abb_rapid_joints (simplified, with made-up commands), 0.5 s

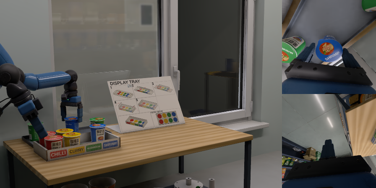R joints 15 -26 142 6 -91 -13, 347 -261 1023, 44 0 -90, 0 100 0, 0. L joints 30 28 64 0 -92 19, 531 477 904, 0 0 -100, -76 65 0, 88. Torso joints 794. Base. Camera 290 -1612 1357, 28 95 -16, 96 -29 -2
T_ROB_R: MoveAbsJ [14.7,-26.0,142.4,6.1,-91.3,-13.2], v10, fine, tool0;
T_ROB_R: g_MoveTo 0.0;
T_ROB_L: MoveAbsJ [30.1,28.1,63.6,0.0,-91.9,19.1], v10, fine, tool0;
T_ROB_L: g_MoveTo 88.4;
Set_torso [793.8];
Set_base [0.0,0.0,0.0];

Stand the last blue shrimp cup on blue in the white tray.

T_ROB_R: MoveAbsJ [14.8,-26.0,142.4,6.2,-91.3,-13.3], v10, fine, tool0;
T_ROB_R: g_MoveTo 0.2;
T_ROB_L: MoveAbsJ [30.1,28.2,63.4,0.0,-91.9,19.1], v10, fine, tool0;
T_ROB_L: g_MoveTo 75.4;
Set_base [0.0,-0.1,0.0];
